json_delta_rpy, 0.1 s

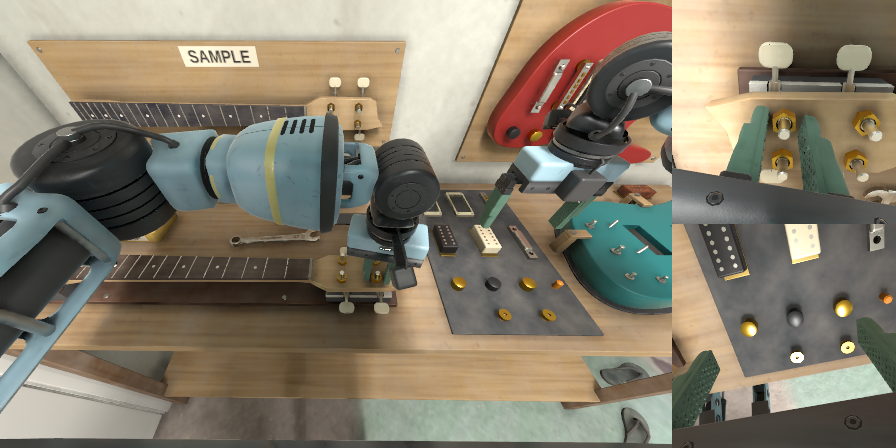R 479 -309 1016, 0 0 -100, -1 -100 0, 110. L 428 -73 926, 1 1 -100, 21 98 1, 25. Base. Camera 200 1 1295, 69 0 -72, 1 -100 0

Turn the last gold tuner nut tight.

{"right": {"grip": 0.99}, "left": {"position": {"x": 0.9, "y": 0.0, "z": 0.8}, "rotation": {"roll": 0.0, "pitch": 0.1, "yaw": 12.4}}}
